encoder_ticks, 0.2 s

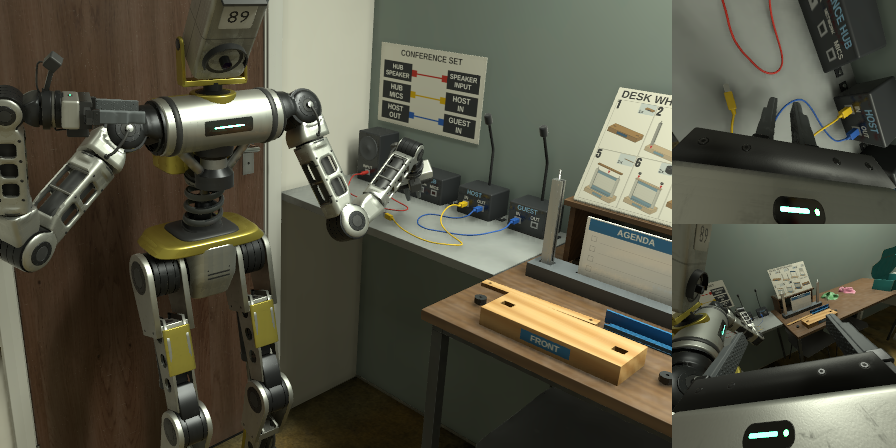R joints 20 48 49 124 -45 91 -15, 265 -276 454, 30 95 -7, 95 -30 4, 110. L joints 26 9 89 116 -45 -85 45, 39 638 76, -39 49 -78, 50 82 27, 20. Torso joints 461. Base. Camera 1496 -778 737, -74 58 -35, 61 80 3
2276,2589,2602,3456,1540,3079,1874,110,2343,2148,3056,3367,1541,1080,2558,20,461,0,0,2048

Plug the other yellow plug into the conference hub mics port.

2276,2588,2603,3455,1540,3079,1874,110,2368,2122,3070,3397,1488,1081,2636,17,461,0,0,2048
